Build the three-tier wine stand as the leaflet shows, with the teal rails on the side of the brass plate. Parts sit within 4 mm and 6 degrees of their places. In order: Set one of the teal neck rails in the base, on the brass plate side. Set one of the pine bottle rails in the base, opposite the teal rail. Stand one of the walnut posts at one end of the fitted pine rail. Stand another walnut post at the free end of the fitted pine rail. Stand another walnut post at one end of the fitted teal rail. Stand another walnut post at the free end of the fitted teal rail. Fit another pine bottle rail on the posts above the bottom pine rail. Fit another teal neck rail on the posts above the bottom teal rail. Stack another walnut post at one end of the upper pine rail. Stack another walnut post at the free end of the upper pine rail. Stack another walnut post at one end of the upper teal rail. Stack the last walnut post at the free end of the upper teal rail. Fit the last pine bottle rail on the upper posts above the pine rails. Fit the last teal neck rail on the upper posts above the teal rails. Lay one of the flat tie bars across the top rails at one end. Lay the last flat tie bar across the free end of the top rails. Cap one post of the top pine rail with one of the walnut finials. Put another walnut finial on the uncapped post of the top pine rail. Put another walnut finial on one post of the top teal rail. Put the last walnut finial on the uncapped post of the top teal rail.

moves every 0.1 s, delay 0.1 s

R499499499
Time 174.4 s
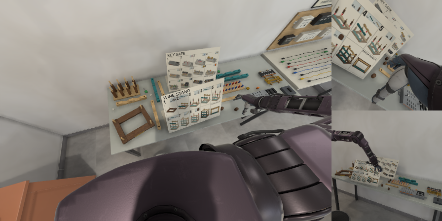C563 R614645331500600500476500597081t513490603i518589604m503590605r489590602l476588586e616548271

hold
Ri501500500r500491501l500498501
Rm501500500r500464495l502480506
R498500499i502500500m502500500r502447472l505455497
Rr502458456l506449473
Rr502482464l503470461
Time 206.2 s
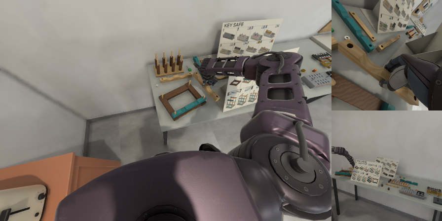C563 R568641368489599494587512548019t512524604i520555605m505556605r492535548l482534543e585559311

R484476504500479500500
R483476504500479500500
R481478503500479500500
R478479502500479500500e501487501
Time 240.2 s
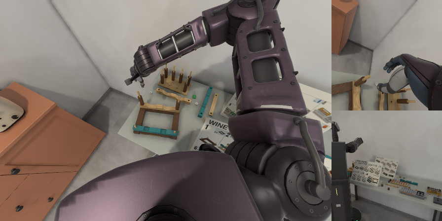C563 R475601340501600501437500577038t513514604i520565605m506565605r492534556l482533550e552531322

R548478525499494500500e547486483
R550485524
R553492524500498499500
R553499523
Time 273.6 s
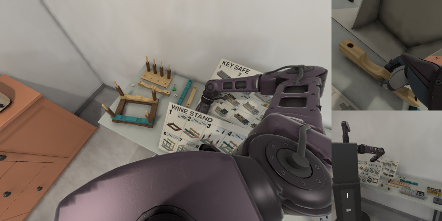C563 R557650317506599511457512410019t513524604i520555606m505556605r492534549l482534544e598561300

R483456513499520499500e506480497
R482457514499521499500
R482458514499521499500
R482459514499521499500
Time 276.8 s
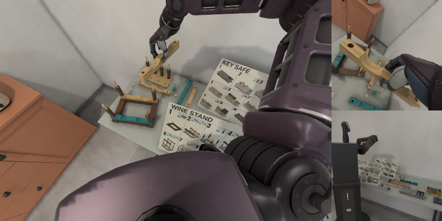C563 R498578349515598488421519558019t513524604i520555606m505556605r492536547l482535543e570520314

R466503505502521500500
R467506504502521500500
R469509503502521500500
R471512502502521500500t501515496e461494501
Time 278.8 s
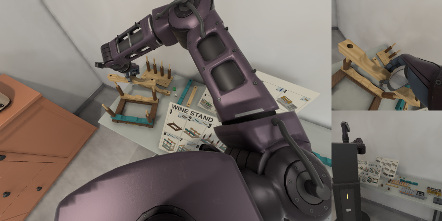C563 R461608348498599488515512598019t512523604i519555606m505556605r492536547l482535543e519532319

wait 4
R501499498
hold
hold
hold
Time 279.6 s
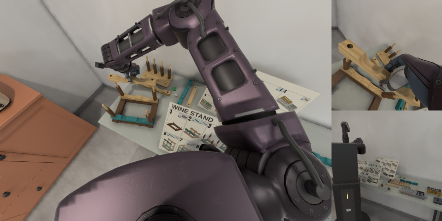C563 R461608348498599488515512598019t512523604i519555606m505556605r492536547l482535543e520532319

R500502499502501502500
R500505499503501503500
R500506498t501516495m500494498
R500505498e499501500
R500506498e496500499
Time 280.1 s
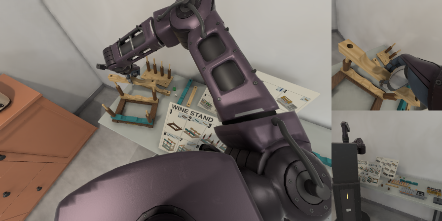C563 R461610348496599491516510598019t512523604i519555606m505556605r492536547l482535543e520533319

R500506499e498502500
R500506499e501505501
R500504499e502507502
R500502499e501507502
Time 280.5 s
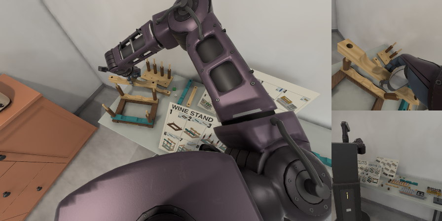C563 R462612348496599491515510598019t512524604i519555606m505556605r492536547l482535543e520534319

R499500499
hold
hold
hold
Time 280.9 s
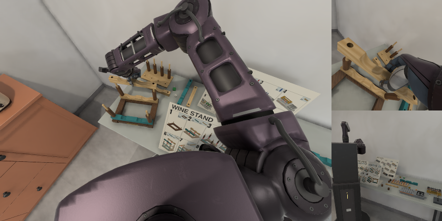C563 R461613348496599491515510598019t511524604i519555605m505556605r492536547l482535543e520536320

R500496499
R500493499
R500488499501500500500
R500486499
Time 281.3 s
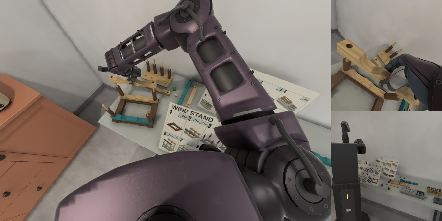C563 R461612348495599491515510598019t511524604i519555605m505556605r492536547l482535543e520535320

R500488499
R500492499
hold
hold
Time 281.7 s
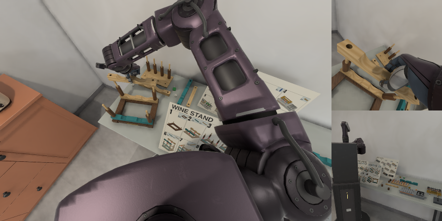C563 R462608348496600491515509598019t511524604i519555605m505556605r492536547l482535543e521533320

Rt503515496
hold
hold
hold
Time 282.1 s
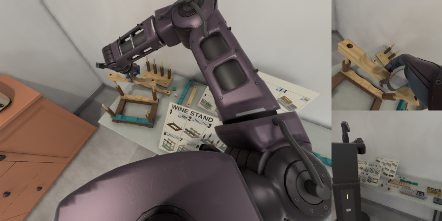C563 R462608348496600491515509598019t512523604i519555606m505556605r492536547l482535543e521533319

hold
R498503498500501499500
R497506498500503498500
R497508498
R499506499
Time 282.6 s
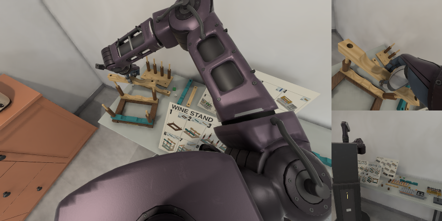C563 R461610348497600491518509598019t512523604i519555606m505556605r492536547l482535543e520534319

R500505499501500499500
R500506499
R500506498
R500505499
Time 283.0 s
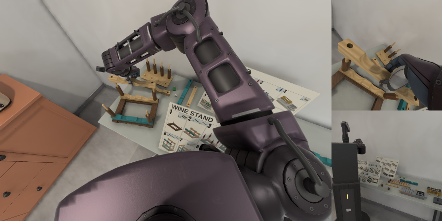C563 R461612348498600492518508598019t512523604i519555605m505556605r492536547l482535543e518535319

R500502499
hold
hold
R499504499
R500509499
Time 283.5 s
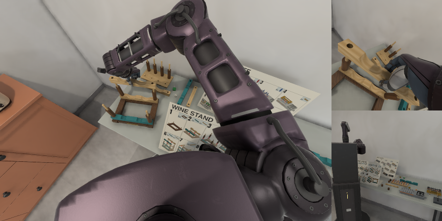C563 R461613348498600492518508598019t512523604i519555606m505556605r492536547l482535543e518536319

R500513499
R500513498
R499512498
R499512498e502515502
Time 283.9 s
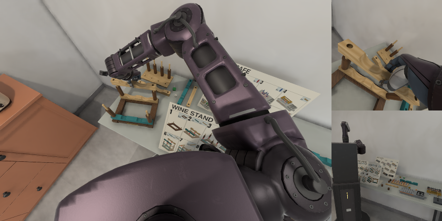C563 R461618348498600492518508598019t512523604i519555606m505556605r492536547l482535543e517540319

R500512499e501515502
R500512499
R500508500
R500505499t502512497i500493498m499495498
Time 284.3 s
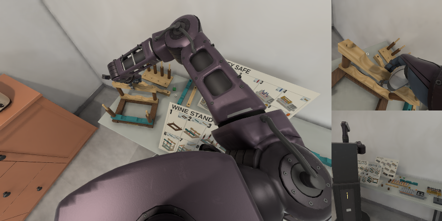C563 R461623348498600492518508598019t512523604i519555605m505556605r492536547l482535543e517545320

R500502499t501504499i500498499m500498499
R500501498t500499500i500501500m500501500
Rt500497500i499503500m500503500
Rt500495500i499505500m500505500
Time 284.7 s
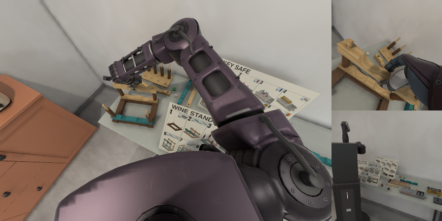C563 R461624348498600492518508598021t512522604i520556605m505556605r492536547l482535543e517546320

Rt500491500i500509500m500509500r500500503l500499503
Rt500494500i500506500m500506500r500499503
Rm500503500r500498506l501498504
Rr500499503l500500502
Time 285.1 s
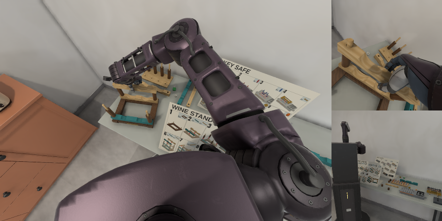C563 R461624348498600492518508598037t512515605i519564606m505565605r492535549l481534545e517546320

Rt501500500l500500501
Ri501500500r500500502l500500501
hold
Rl500500501
Rr500500502l500500501
hold
Rl501499501
hold
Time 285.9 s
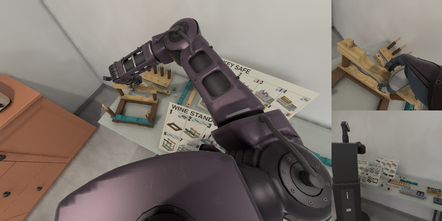C563 R461624348498600492518508598038t513514604i520564605m505565605r492534555l482533550e517546320

hold
R499493499
R500485500
R503473504499496500500
R507466509498492499500
R513464515497486499500
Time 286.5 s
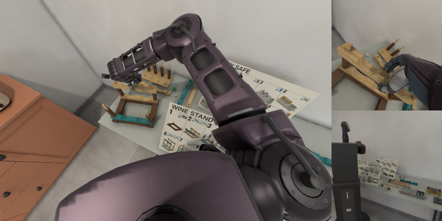C563 R461619349498600491517509598038t513514604i520564605m505565605r492534555l482533550e519543320

R518467518497482499500e530477504
R522471519497480499500
R525475518497479499500
R527479515497479499500
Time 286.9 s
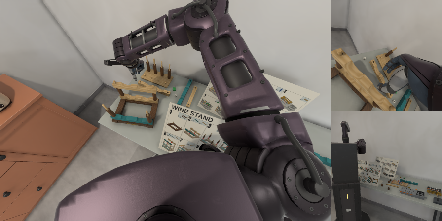C563 R467607355502599488496512599038t513514604i520564605m505565605r492534555l482533550e529534322

R530482512497479499500
R532486509497479500500
R534489507497479500500
R536494504498478500500
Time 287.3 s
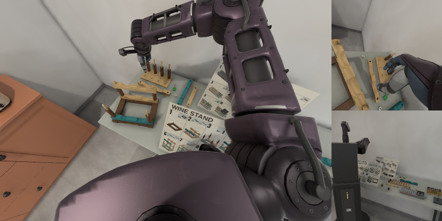C563 R479600361506599485469516594038t513514604i520564605m505565605r492534555l482533550e544532323

R539498503498478501500e542502494
R542504501499479501500e544507492
R544510501499479501500e543512491
R546519499500479501500
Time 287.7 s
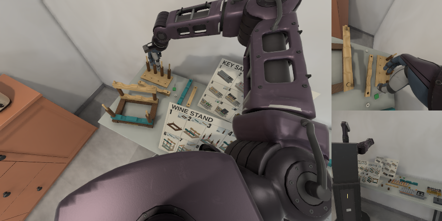C563 R494599363510598485444518581038t513514604i520564605m505565605r492534555l482533550e561533321

R548527499500480501500
R548535498501482501500
R545540498501484501500
R540544498502487501500
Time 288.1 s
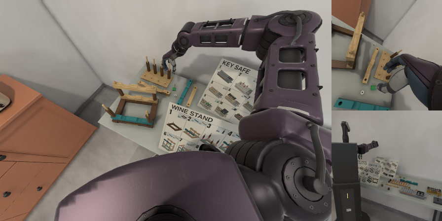C563 R512608363512599488424517563038t513514604i520564605m505565605r492534555l482533550e576542317

R538547498502489501500
R535549497502490501500e515527490
R533549498502491501500e509527493
R527546498502493501500
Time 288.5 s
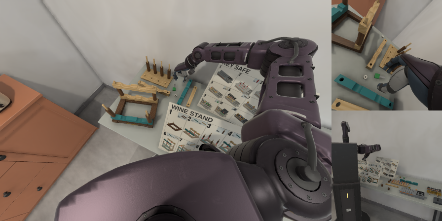C563 R527626363511599491415514551038t513514604i520564605m505565605r492534555l482533550e585553312

R521540498502495500500
R513532498501497500500
R506524499
R501515499
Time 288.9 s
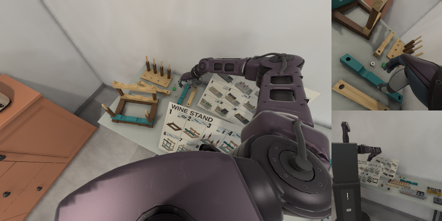C563 R536642362511599494411513544038t513514604i520564605m505565605r492534555l482533550e586562310

R500508499
hold
hold
R499499499
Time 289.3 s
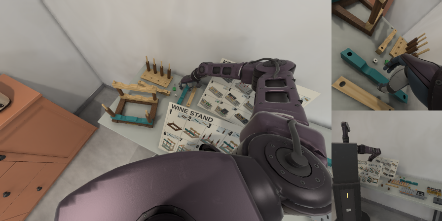C563 R537646362511599494411513544038t513514604i520564605m505565605r492534555l482533550e585565310

hold
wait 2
R499502499
R499507499
R498516500501500500500
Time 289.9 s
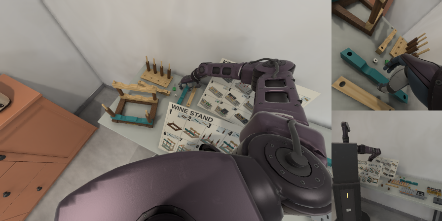C563 R536647362511599494411512544038t513514604i520564605m505565605r492534555l482533550e585565310

R498522500t500501500i500499500
R499520499t500506499i499497499m500497499r500500499
R500513499t500503500i500497500m500497500r499500500
R500508499t500504500i500497500m500498500r500500499
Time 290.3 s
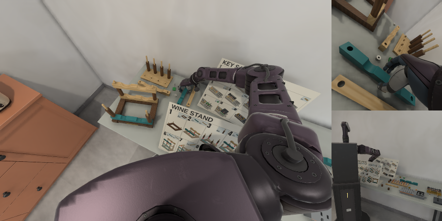C563 R536654363511599495411512544033t513517604i520562605m505563605r492534555l482532550e582570310

R499506499t500503500i500497500m500496500r500500501
R499504499t500504500i500495500m500495500
R499502499i500495500
Rt500503500i500496500m500496500
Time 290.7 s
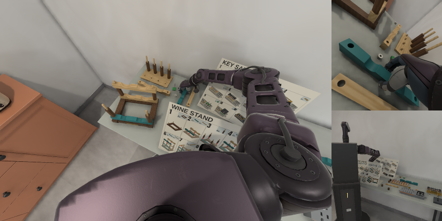C563 R536657363511599495411512544025t513521604i520558605m505558605r492534556l482532550e581572310

Rt500503500m500496500
Rt500499500i500501500m500495500
Rt500504499i500498499m500499499r500500499
Rt501511497i499494498m500497498r500500498l500501499
Rt501517495i499492498m500495497r500500497l501500498
Rm500494497l501500498
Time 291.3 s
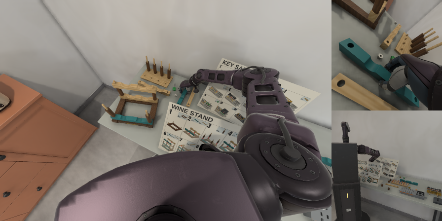C563 R536657363511599495411512544020t513523604i520555605m505556605r492534555l482533549e581572310

Ri499492498m500493498r500500498l501500498
Rr500500498l500500498
Rr500500498l500500498
Rr500500498l500500498
R499496499
R499490499r500500498l500501498
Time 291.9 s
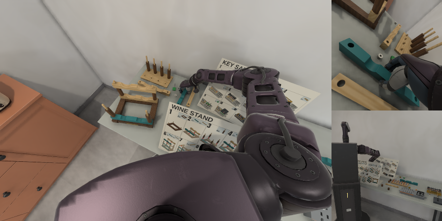C563 R536657363511599495411512544020t513523604i520555605m506556605r492534551l482533545e581572310

R497480499500497500500e505485501
R494470497500493500500
R488462496500488500500r500501498l500501499
R483460494500484500500
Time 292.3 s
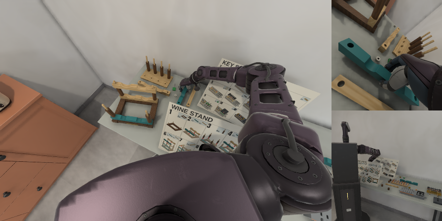C563 R535651362511599495409512541019t513523604i520555605m506556605r492534549l482534544e583568311

R480459493500480500500
R478460492500479500500
R477460492500479500500t502514496m499493497r499501499
R476461491500479500500e492482508
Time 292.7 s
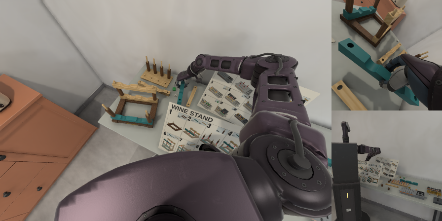C563 R529635360512599499402512518019t513523604i520555605m506556605r492534547l482535543e583561312

R475462489499479500500
R475463488499479499500
R473463487500479500500
R472463486500479500500
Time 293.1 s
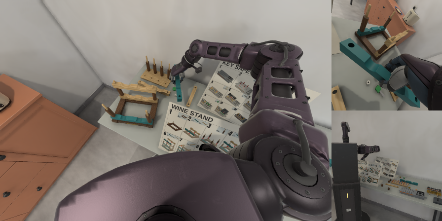C563 R520621357512599501401512491019t513523604i520555605m505555605r491535547l482535543e580555315

R470464484500479500500
R468464481500479500500
R465466478500479500500
R463468476499479500500e474484510
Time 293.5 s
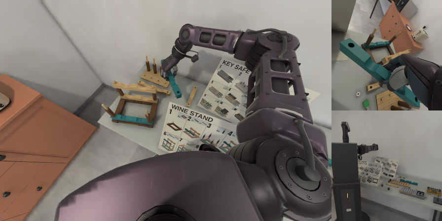C563 R509607351511599505408512463019t513523604i520555605m505555605r491535547l482535543e574550318

R460469474499479500500e470481510
R457471471500479500500e466475509
R455476468500480500500e464477507
R454479466500479500500e458476506
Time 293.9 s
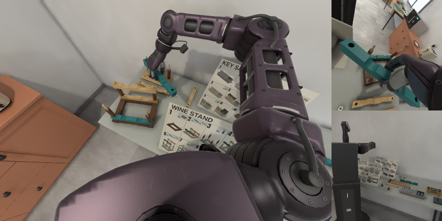C563 R494596342509599508422512439019t513523604i520555605m505555605r491535547l482535543e563543322

R454485464500479500500e458483504
R454492464500479500500e455491503
R456500464500480500500e454499502
R459507466500479500500e453498499
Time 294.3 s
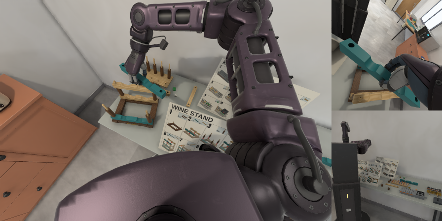C563 R477590329507599510441512420019t513523604i520555605m505555605r491535547l482535543e547536323

R463515468500479500500e454502497
R466522471500479500500e457509495
R471527474500481500500e461517495
R477528479500483500500e467521495
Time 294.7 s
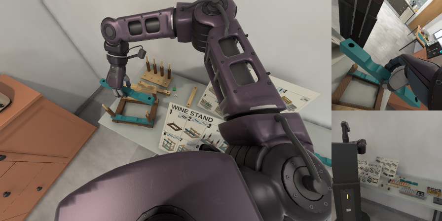C563 R463595317504599512466512407019t513523604i520555605m505555605r491535547l482535543e529537322

R484527484500487500500e475518495
R490524490500492501500
R496518495500496501500
R499510498
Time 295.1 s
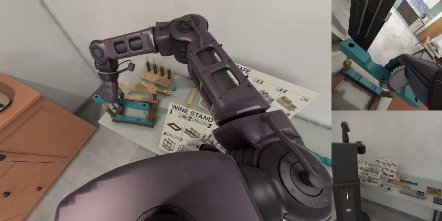C563 R456605311502599512483512402019t513523604i520555605m505555605r491535547l482535543e519544320

R500505499
hold
hold
Rt500514496m500494498r500501500
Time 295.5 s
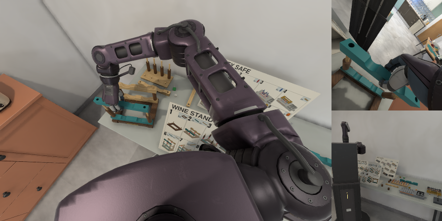C563 R455608311501599512485512402019t513523604i520555605m505555605r491535547l482535543e518546320

hold
hold
R500502498499499499500
R500505498497498498500
